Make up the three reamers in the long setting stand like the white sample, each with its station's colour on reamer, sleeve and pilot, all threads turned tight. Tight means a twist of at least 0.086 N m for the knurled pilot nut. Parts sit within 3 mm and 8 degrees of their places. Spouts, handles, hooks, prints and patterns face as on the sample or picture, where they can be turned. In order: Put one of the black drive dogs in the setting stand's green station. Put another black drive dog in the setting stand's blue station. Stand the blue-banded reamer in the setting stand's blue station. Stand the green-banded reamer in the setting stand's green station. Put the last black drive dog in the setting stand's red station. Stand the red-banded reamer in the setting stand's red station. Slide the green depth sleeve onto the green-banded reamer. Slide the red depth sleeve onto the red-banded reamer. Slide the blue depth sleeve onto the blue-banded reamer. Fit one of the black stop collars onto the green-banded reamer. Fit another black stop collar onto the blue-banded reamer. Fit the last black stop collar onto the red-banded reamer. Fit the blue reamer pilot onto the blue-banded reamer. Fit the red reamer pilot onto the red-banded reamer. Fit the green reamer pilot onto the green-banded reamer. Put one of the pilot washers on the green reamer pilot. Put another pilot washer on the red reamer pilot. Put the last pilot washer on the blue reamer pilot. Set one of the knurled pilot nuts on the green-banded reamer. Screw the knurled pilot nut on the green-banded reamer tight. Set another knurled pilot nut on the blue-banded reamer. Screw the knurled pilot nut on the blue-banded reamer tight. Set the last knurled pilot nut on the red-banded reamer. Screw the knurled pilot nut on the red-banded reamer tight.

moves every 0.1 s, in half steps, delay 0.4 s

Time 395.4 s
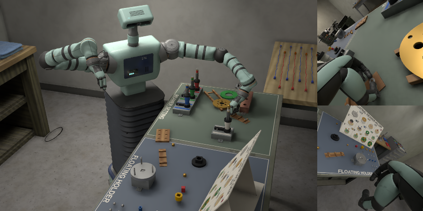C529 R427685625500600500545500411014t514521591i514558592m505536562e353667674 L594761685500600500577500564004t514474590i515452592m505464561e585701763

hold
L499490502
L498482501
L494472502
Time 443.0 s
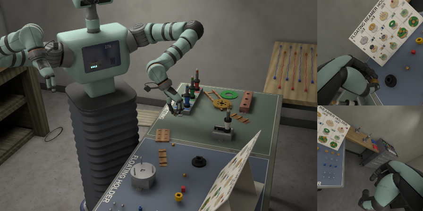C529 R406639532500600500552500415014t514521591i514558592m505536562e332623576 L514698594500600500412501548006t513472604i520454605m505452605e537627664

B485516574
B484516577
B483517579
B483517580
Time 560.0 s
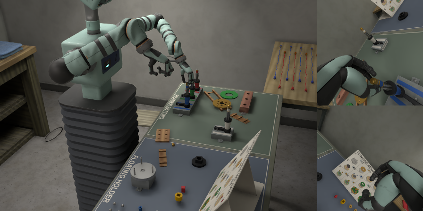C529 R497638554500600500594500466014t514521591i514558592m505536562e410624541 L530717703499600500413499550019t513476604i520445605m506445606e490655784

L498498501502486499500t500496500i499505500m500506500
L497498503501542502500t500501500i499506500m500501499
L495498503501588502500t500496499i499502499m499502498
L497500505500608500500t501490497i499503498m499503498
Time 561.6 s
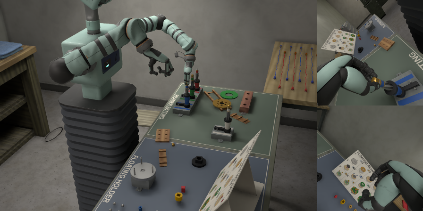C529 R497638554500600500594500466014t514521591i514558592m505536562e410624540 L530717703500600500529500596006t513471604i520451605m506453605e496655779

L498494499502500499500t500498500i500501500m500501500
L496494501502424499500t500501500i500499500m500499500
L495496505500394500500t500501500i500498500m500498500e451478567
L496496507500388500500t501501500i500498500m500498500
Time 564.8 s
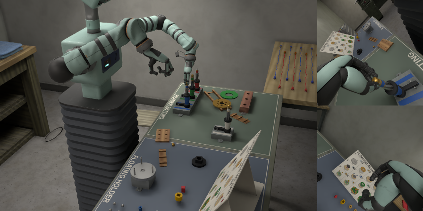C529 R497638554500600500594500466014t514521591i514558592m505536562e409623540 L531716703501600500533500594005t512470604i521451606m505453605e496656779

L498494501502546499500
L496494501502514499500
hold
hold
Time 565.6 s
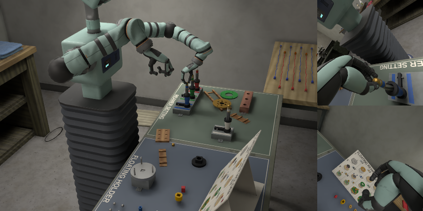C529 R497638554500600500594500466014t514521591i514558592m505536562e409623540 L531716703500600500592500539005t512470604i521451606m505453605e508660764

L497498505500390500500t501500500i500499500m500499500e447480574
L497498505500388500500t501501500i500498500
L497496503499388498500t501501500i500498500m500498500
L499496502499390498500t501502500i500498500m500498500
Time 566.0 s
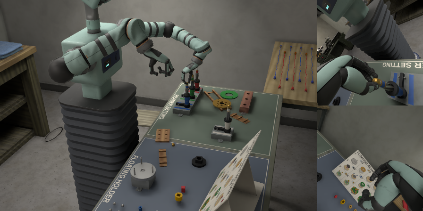C529 R497639553500600500594500466014t514521591i514558592m505536562e409623540 L531716702500600500574500567005t511470604i521452605m505453605e503660770

L498498501498398499500t501505500i500495500m500494500
L498498499498406499500i499495500m500493500
L495498497498410501500i499497500m500495500
L495496497498410501500m500498500e489522507
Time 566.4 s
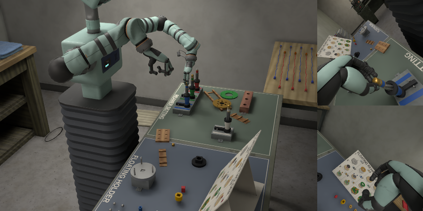C529 R497638554500600500594500466014t514521591i514558592m505536562e409624540 L531716703500600502510498599009t511472605i521449606m505451605e495655780

L498496501499406498500
L501496502499398498500t501500500
L500498500499390498500t501496500i500505500m500503500
L500496500501388498500t501494500i500506500m500505500
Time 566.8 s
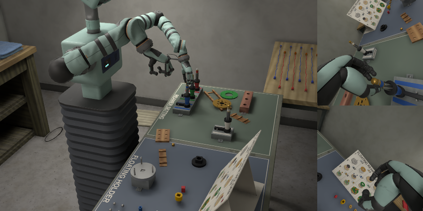C529 R497639554500600500594500466014t514521591i514558592m505536562e410624540 L530716703499600501443498582019t512476605i521445606m505444605e489648785

L500496500501400498500i500507500m500505500
L499498498501440498500t500495500i499507500m500505500
L498500501502490499500t499500500i499502499m500505500
L497502503502548501500t500499500i499503499m500501500
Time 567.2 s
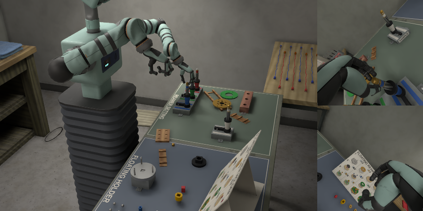C529 R497638554500600500594500466014t514521591i514558592m505536562e410623540 L530716703499600499400499507014t513474605i521448606m505447605e495663778

L495500505502590499500t501493497i499504498m500502498
L497498505500608500500t502486495i499506498m500503497
L497498503498612501500t501484494i499507497m499505497
L499498502498606501500t500486495
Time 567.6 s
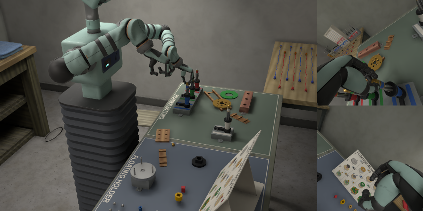C529 R497639553500600500594500466014t514521591i514558592m505536562e409623540 L531717702499600500400499497009t512473605i520452606m505451606e496665776

L502496501498598501500t500487496
L504496499498592501500m500506498
L504496499498590499500
L500496500498596499500
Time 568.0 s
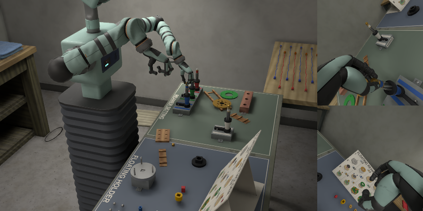C529 R497638554500600500594500466014t514521591i514558592m505536562e409623540 L530717703499600501422499563006t514470604i520453605m505450605e490656785

L498494501498604501500
L498494501498610501500
L498496499498612501500t499488496i498507498
L497496497499612502500
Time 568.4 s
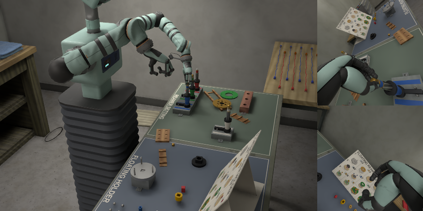C529 R497639554500600500594500466014t514521591i514558592m505536562e410623540 L531717703500600501491499600005t514469604i520453605m505450605e492651783

L497496497501612502500
L498494499500596500500t496489495
L498494499500552500500
Lt493489496i498509497
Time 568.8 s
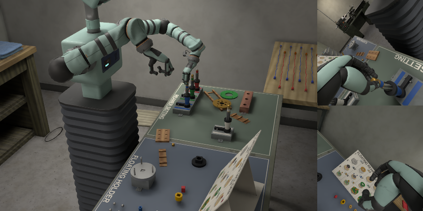C529 R497638554500600500594500466014t514521591i514558592m505536562e409623540 L531717703500600500566500575005t515469604i520452606m504451605e502660772

L497494503500504500500
hold
hold
L498496499
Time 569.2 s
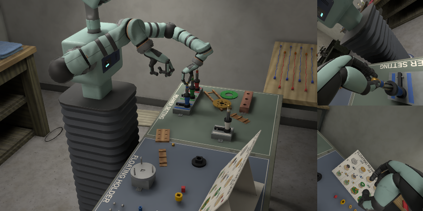C529 R497639553500600500594500466014t514521591i514558592m505536562e409623540 L531717702500600500592500540005t517469604i521451606m504452605e507661764

L498496499500482500500t498493498i499506498m500502499
L496496501502440499500t500499500i500501500m500501500
L497496503500406500500t500501500i500499500m500499500e459486563
L497496503499392498500t501501500i500498500m500498500
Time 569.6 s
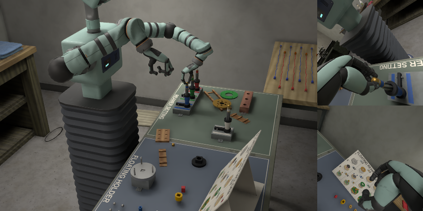C529 R497638554500600500594500466014t514521591i514558592m505536562e409623540 L531717703500600500592500539006t513470604i521451606m504452605e508661763

L497498505499388498500t501502500i500497500m500498500
L499498502498388499500t501502500i500497500m500498500
L498498501500392500500t501507500i499492500m500493500
L498498501500402500500t500506500i499494499m500493500
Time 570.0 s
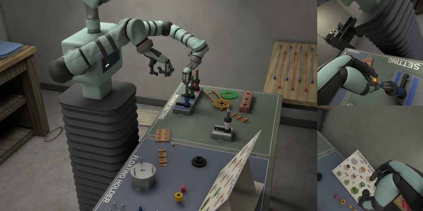C529 R497639553500600500594500466014t514521591i514558592m505536562e409623540 L531717702500600501562500579009t512471605i521450606m504451605e503660771

L498496499498408499500m501494500
L495496497498412499500m501498500
L496498499498410501500t500501500e491534504
L501496502498424499500
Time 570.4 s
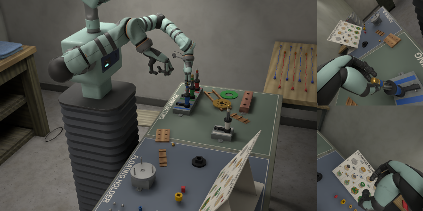C529 R497638554500600500594500466014t514521591i514558592m505536562e410623540 L531717703500600502476498597020t513477605i520443606m504445605e491650784

L502492501499460496500
L500494500499488498500
hold
hold
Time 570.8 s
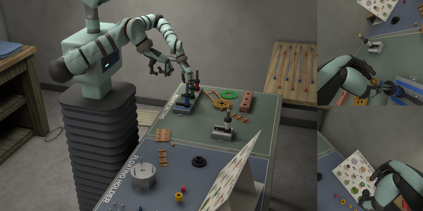C529 R497639554500600500594500466014t514521591i514558592m505536562e410623540 L530717703499600500424500564024t513478605i520442605m505442605e489654786

Lt500497500i500502500m500502500
Lt500494500i500505500m500505500
hold
Lt500495500i500505500m500505500
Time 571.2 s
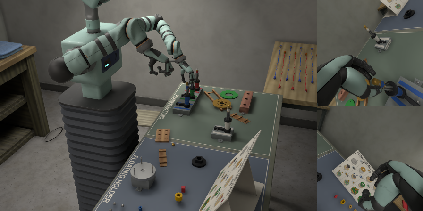C529 R497639554500600500594500466014t514521591i514558592m505536562e410623540 L531716702500600500420500560024t513479605i520442605m505442605e489654785

Lt500495500i500505500m500505500
Lt500495500i500505500m500505500
Lt500495500i500505500m500505500
Lt500498499i500501499m500501499
Lt500492497i499503499m500503498
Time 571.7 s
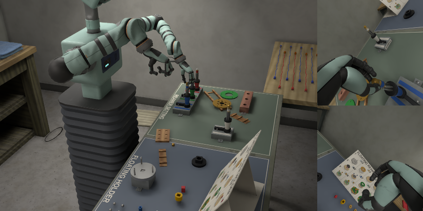C529 R497639554500600500594500466014t514521591i514558592m505536562e410623540 L531716702500600500420500560014t513473605i520447605m505447605e489654785

Lt501486495i498505498m500505497
L498498501500504500500t501482493i498508497m499508496
L496498501501536502500t501484494
L496498501501572502500
L499498502500588500500
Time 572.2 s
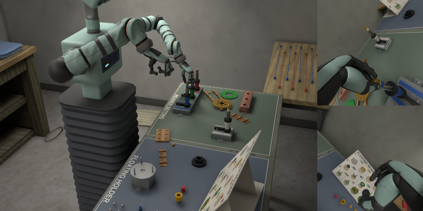C529 R497639554500600500594500466014t514521591i514558592m505536562e410623540 L531716702500600500420500560008t513470605i520450605m505450605e489654785

L502498501499590498500
L502496499498582499500
L499496498498552499500t496486495i498510497m501506498
hold
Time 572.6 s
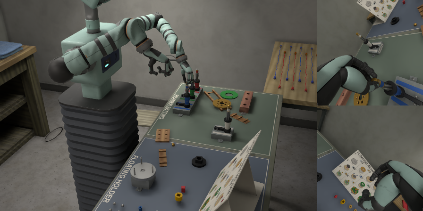C529 R497638554500600500594500466014t514521591i514558592m505536562e410623540 L530716703499600501446499584005t514469604i520450605m504451605e489649785

hold
Lt493487495i498512496m500504498
hold
hold
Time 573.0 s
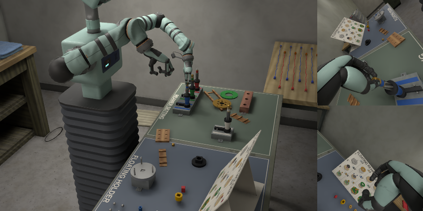C529 R497639554500600500594500466014t514521591i514558592m505536562e410623540 L531716703501600500491500600004t518467604i520449606m504453604e492651783

Lt495491497i498508497m500503498
Lt499497499i499502499m500501499
Lt500501500i500499500m500499500
Lt500501500i500498500m500498500
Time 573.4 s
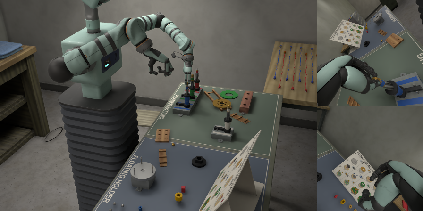C529 R497638554500600500594500466014t514521591i514558592m505536562e410623540 L531716703501600500491500600003t517467604i521449606m504453605e492651783

Lt499502500i500498500m500497501
Lt499502500i500497500m500497500
Lt498507500i500495500m500492500
Lt496512500i499493500m501488500
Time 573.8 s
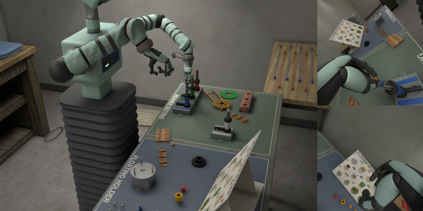C529 R497639554500600500594500466014t514521591i514558592m505536562e410623540 L531716703501600500491500600006t518469604i521448606m504453605e492651783

Lt496510500i499495499m501491500
Lt497506500
Lt498502500
hold
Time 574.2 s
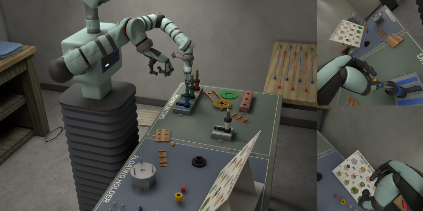C529 R497639554500600500594500466014t514521591i514558592m505536562e409623540 L531716702501600500491500600019t517475604i521443606m504445605e492651783

L498492501
L498478501i500501500
L496470501500492500500
L499478502500458500500
L499490502500424500500
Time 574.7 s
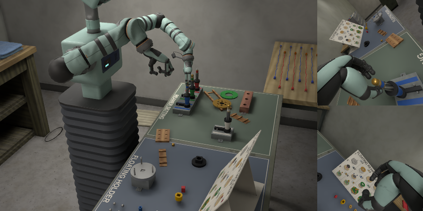C529 R497639554500600500594500466014t514521591i514558592m505536562e409623540 L531716703500600500491500600029t513481604i520440605m505440605e492651783

L494496502500412500500
Re500500500 L496498499500410500500e497522503
L499496498498422499500
L504496501498456499500
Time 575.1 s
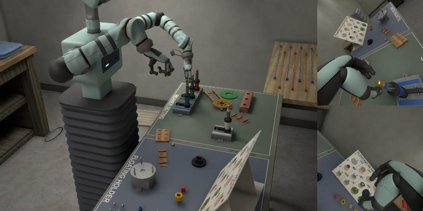C529 R497639554500600500594500466014t514521591i514558592m505536562e409623540 L531712703500600501470499595028t513481604i520441605m505440605e489646785

L504496501
L501498502500496500500
hold
hold
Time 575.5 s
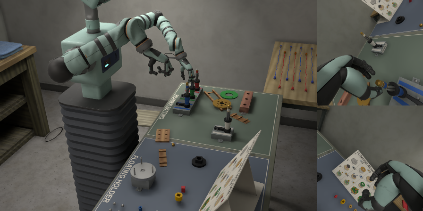C529 R497638554500600500594500466014t514521591i514558592m505536562e410623540 L530712703500600500422500563028t513481604i520441605m505440605e489650785

hold
hold
hold
L498500501
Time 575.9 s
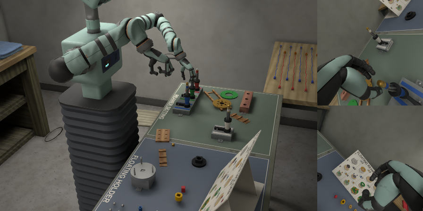C529 R497639554500600500594500466014t514521591i514558592m505536562e409623540 L531712703500600500420500560028t513481604i520441605m505440605e489650785

hold
hold
hold
Li500499501
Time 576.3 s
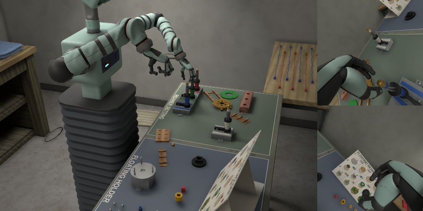C529 R497639554500600500594500466014t514521591i514558592m505536562e409623540 L531712703500600500420500560028t513481604i520441605m505440605e489650785

Lt499505501i499493502m500506497
Lt499515502i497483502m499517485
Lt500523500i496478500m500523468
Lt500524498i494479498m500515466
Li495486497m501506476
Lt500509498m501502490
Li499497499m500502494
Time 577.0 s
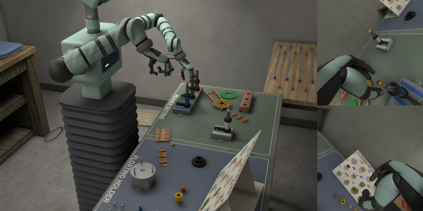C529 R497639554500600500594500466014t514521591i514558592m505536562e409623540 L531712703500600500420500560037t512490606i518429607m504452596e489650785

Lm500501496
Lt500496501i500507501
L498500501t500492500i500511497
L498504501t500489495i500511494
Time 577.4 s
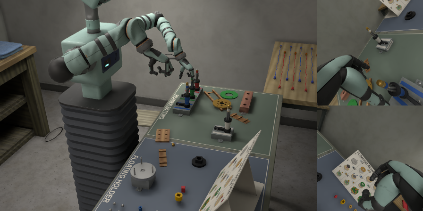C529 R497639554500600500594500466014t514521591i514558592m505536562e409623540 L531712703500600500420500560059t513509604i513412604m505463566e489650785

L498504501t500487489i500511487
L498504501t500488487i500510489
L498504501t500489490i500510493
L498504501t501489495i501510498
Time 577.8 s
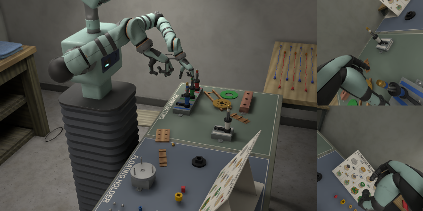C529 R497639554500600500594500466014t514521591i514558592m505536562e409623540 L531713703500600500420500560049t513504604i513421604m505464563e489650785

L498504501t501490498i501505499
L498504499t501495500i501505500
L498504499t500498500i500504500
L498504501i500504500
